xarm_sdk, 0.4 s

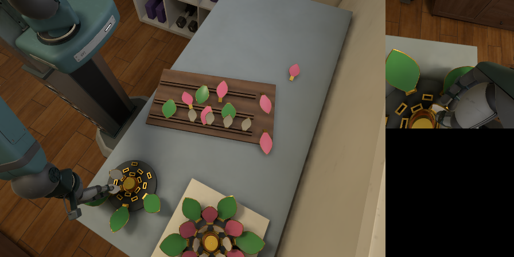R 415 -353 93, 39 46 -80, -52 -61 -60, 13, tips 16 33 124, 21 61 125, 4 61 125. Base. Camera 701 -266 710, -21 32 -92, 89 46 -4
arm.set_servo_cartesian([415.4, -353.4, 93.1, -143.0, 0.0, -40.5])
arm.set_gripper_position(112)
arm.move_thumb(15.5, 33.3, 123.7)
arm.move_index(21.4, 61.2, 125.4)
arm.move_middle(4.0, 60.6, 124.7)
base.move(0.0, 0.0, 0.0)

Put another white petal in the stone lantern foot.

arm.set_servo_cartesian([414.0, -335.4, 143.7, -143.0, -0.1, -30.6])
arm.set_gripper_position(152)
arm.move_thumb(15.4, 30.3, 124.8)
arm.move_index(21.4, 63.0, 125.5)
arm.move_middle(4.0, 63.2, 125.0)
